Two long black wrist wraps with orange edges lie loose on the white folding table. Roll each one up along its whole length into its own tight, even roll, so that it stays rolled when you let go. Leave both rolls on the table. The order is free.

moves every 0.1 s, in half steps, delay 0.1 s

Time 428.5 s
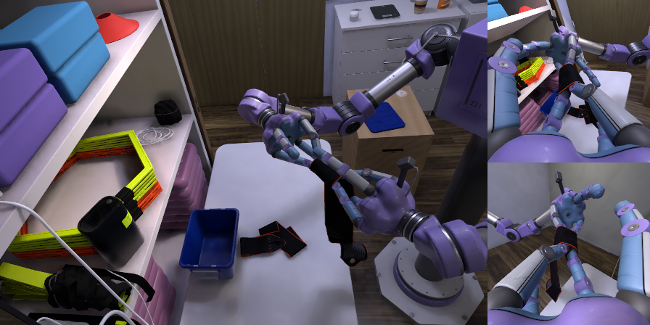C544 R524643400554514417431564466000t500489682i616500677m500507682r385500677 L535643385446516583572459555000t500510682i616500677m501491683r384500677

hold
hold
hold
hold
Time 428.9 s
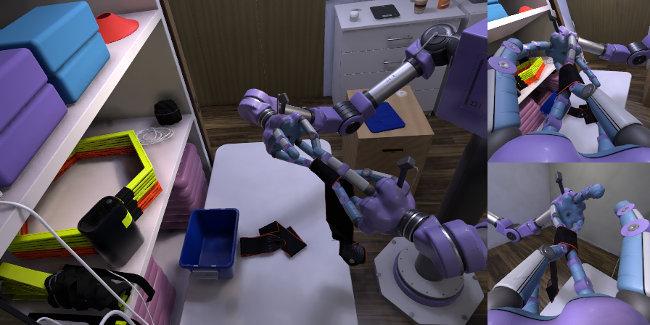C544 R524643400554514417431564466000t500489682i616500677m500507682r385500677 L535643385446516583572459555000t500510682i616500677m501491683r384500677

hold
hold
hold
hold
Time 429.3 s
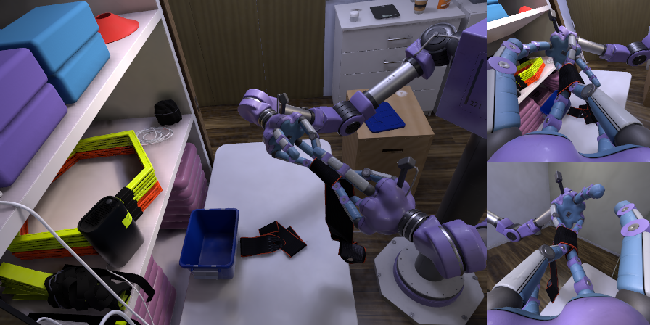C544 R524643400554514417431564466000t500489682i616500677m500507682r385500677 L535643385446516583572459555000t500510682i616500677m501491683r384500677

hold
hold
hold
hold
